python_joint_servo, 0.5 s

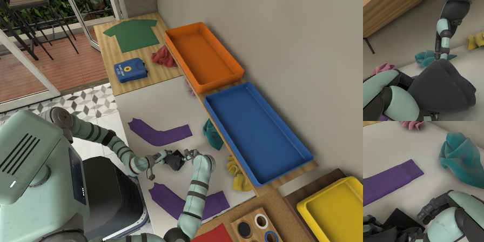R joints 77 38 -64 73 118 -75 54, 545 -28 841, -59 31 -74, 78 43 -44, 25, tips 13 23 104, 18 59 105, 3 61 105. L joints 31 10 -53 112 0 -111 127, 470 3 803, 48 -21 -85, -80 -49 -33, 17, tips 13 -25 104, 17 -55 105, 4 -54 105. Torso joints 194. Base. Camera 403 -276 1696, 21 46 -86, 91 -40 1
right.servo_j([1.347, 0.669, -1.121, 1.282, 2.066, -1.314, 0.938])
right.gripper.move(0.025)
right.move_thumb(0.013, 0.023, 0.104)
right.move_index(0.018, 0.059, 0.105)
right.move_middle(0.003, 0.061, 0.105)
left.servo_j([0.538, 0.172, -0.917, 1.956, 0.002, -1.942, 2.219])
left.gripper.move(0.017)
left.move_thumb(0.013, -0.025, 0.104)
left.move_index(0.017, -0.055, 0.105)
left.move_middle(0.004, -0.054, 0.105)
torso.move(0.194)
base.move(0.000, 0.000, 0.000)

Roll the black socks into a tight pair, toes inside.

right.servo_j([1.251, 0.730, -1.066, 1.424, 1.871, -1.076, 0.933])
right.gripper.move(0.016)
right.move_thumb(0.013, 0.028, 0.104)
right.move_index(0.018, 0.052, 0.105)
right.move_middle(0.003, 0.056, 0.105)
left.gripper.move(0.016)
left.move_thumb(0.013, -0.026, 0.104)
left.move_index(0.017, -0.054, 0.105)
